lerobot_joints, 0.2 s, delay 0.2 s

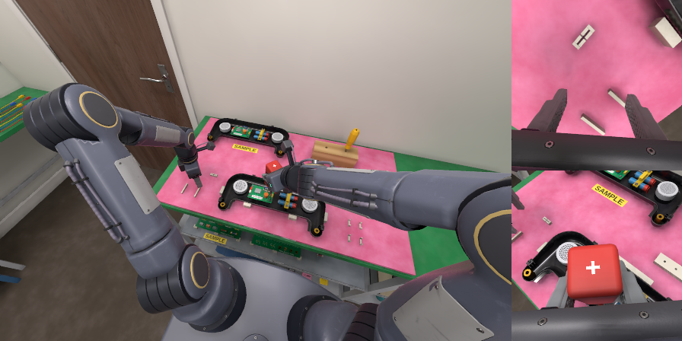R joints -58 29 -24 122 -75 -3 65, 422 79 201, 50 50 -71, 71 -71 0, 42. L joints 26 28 2 104 -29 43 -56, 417 385 64, 0 0 -100, -78 -62 0, 69. Torso joints 530. Base. Camera 44 23 716, 58 17 -80, 29 -96 0
{"right_j1.pos": -58.0, "right_j2.pos": 28.8, "right_j3.pos": -24.4, "right_j4.pos": 121.8, "right_j5.pos": -75.1, "right_j6.pos": -3.4, "right_j7.pos": 65.2, "right_grip.pos": 38, "left_j1.pos": 26.4, "left_j2.pos": 28.2, "left_j3.pos": 2.4, "left_j4.pos": 104.0, "left_j5.pos": -28.8, "left_j6.pos": 43.0, "left_j7.pos": -55.5, "left_grip.pos": 63, "t1.pos": 529.9, "forward.pos": 0.0, "left.pos": 0.0, "turn_left.pos": 0.0}

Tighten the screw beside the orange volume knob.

{"right_j1.pos": -65.7, "right_j2.pos": 32.3, "right_j3.pos": -34.2, "right_j4.pos": 122.3, "right_j5.pos": -70.9, "right_j6.pos": -8.6, "right_j7.pos": 63.9, "right_grip.pos": 28, "left_j1.pos": 26.4, "left_j2.pos": 28.3, "left_j3.pos": 2.4, "left_j4.pos": 103.8, "left_j5.pos": -28.8, "left_j6.pos": 43.2, "left_j7.pos": -55.5, "left_grip.pos": 63, "t1.pos": 529.1, "forward.pos": 0.0, "left.pos": 0.0, "turn_left.pos": 0.0}
